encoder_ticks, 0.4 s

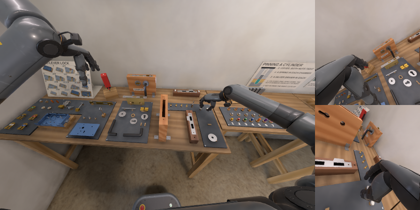R joints 33 76 -40 91 99 -47 -30, 606 -375 82, 2 3 -100, 76 65 3, 29, tips 17 24 124, 26 69 125, 6 70 125, -13 40 66. L joints 50 73 -18 123 70 -96 50, 553 247 389, 0 0 -100, -100 0 0, 96, tips 17 13 122, 29 -106 123, 6 -107 125, -18 -107 121. Torso joints 705. Base. Camera 131 -6 613, 70 -5 -71, -7 -100 0
2419,2908,1590,3082,3173,1518,1707,29,17,24,124,26,69,125,6,70,125,-13,40,66,2620,2875,1838,3444,2843,957,2622,96,17,13,122,29,-106,123,6,-107,125,-18,-107,121,705,0,0,2048

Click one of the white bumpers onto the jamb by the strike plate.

2432,2876,1569,2994,3089,1585,1833,21,17,30,122,25,65,124,6,65,124,-13,41,66,2620,2876,1839,3444,2844,957,2622,96,17,13,122,29,-106,123,6,-107,125,-18,-107,121,705,0,0,2048
